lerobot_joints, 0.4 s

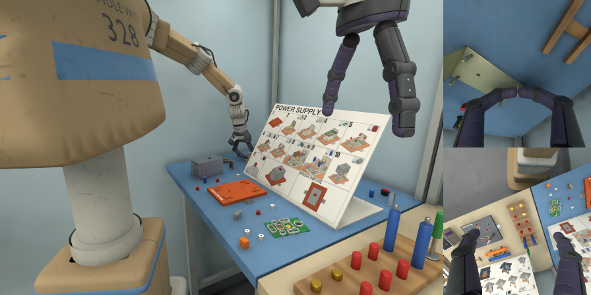R joints 124 7 -116 93 -67 33 85, 393 -114 309, 0 0 -100, 0 100 0, 126, tips 0 -74 146, 0 74 147. L joints 72 63 -121 63 -35 -1 57, 362 630 7, 17 20 -96, -75 66 0, 0, tips 0 9 129, 0 -7 129. Torso joints 638. Base. Camera 212 -399 350, 4 96 -27, 100 -5 -3
{"right_j1.pos": 124.2, "right_j2.pos": 6.8, "right_j3.pos": -115.8, "right_j4.pos": 92.8, "right_j5.pos": -67.1, "right_j6.pos": 32.6, "right_j7.pos": 85.0, "right_grip.pos": 100, "right_thumb_x.pos": 0.0, "right_thumb_y.pos": -74.4, "right_thumb_z.pos": 146.1, "right_index_x.pos": 0.0, "right_index_y.pos": 73.6, "right_index_z.pos": 146.7, "left_j1.pos": 71.9, "left_j2.pos": 62.9, "left_j3.pos": -120.7, "left_j4.pos": 62.7, "left_j5.pos": -35.0, "left_j6.pos": -1.1, "left_j7.pos": 57.1, "left_grip.pos": 0, "left_thumb_x.pos": 0.0, "left_thumb_y.pos": 9.3, "left_thumb_z.pos": 129.1, "left_index_x.pos": 0.0, "left_index_y.pos": -6.8, "left_index_z.pos": 129.5, "t1.pos": 637.9, "forward.pos": 0.0, "left.pos": 0.0, "turn_left.pos": 0.0}

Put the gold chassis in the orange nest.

{"right_j1.pos": 124.2, "right_j2.pos": 6.8, "right_j3.pos": -115.8, "right_j4.pos": 92.8, "right_j5.pos": -67.1, "right_j6.pos": 32.6, "right_j7.pos": 85.0, "right_grip.pos": 100, "right_thumb_x.pos": 0.0, "right_thumb_y.pos": -74.4, "right_thumb_z.pos": 146.1, "right_index_x.pos": 0.0, "right_index_y.pos": 73.6, "right_index_z.pos": 146.8, "left_j1.pos": 71.7, "left_j2.pos": 63.1, "left_j3.pos": -120.7, "left_j4.pos": 62.3, "left_j5.pos": -34.7, "left_j6.pos": -0.6, "left_j7.pos": 56.7, "left_grip.pos": 0, "left_thumb_x.pos": 0.0, "left_thumb_y.pos": 5.8, "left_thumb_z.pos": 127.2, "left_index_x.pos": 0.0, "left_index_y.pos": -1.7, "left_index_z.pos": 126.9, "t1.pos": 637.9, "forward.pos": 0.0, "left.pos": 0.0, "turn_left.pos": 0.0}
